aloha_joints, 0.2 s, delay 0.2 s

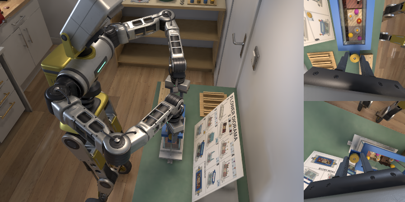R joints 83 27 -89 96 84 -88 -151, 441 -77 165, -1 0 -100, -65 76 1, 35. L joints 98 42 -108 110 -89 76 151, 407 155 166, 0 0 -100, -99 12 0, 35. Torso joints 467. Base. Camera 581 -750 1065, -23 67 -71, 96 30 -2
[1.704, 0.728, -1.890, 1.928, -1.555, 1.320, 2.629, 0.32, 1.441, 0.472, -1.555, 1.681, 1.458, -1.538, -2.636, 0.32, 0.467, 0.000, 0.000, 0.000]

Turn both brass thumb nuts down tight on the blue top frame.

[1.697, 0.730, -1.883, 1.928, -1.558, 1.323, 2.880, 0.18, 1.443, 0.471, -1.559, 1.679, 1.459, -1.539, -2.889, 0.15, 0.466, 0.000, 0.000, 0.000]
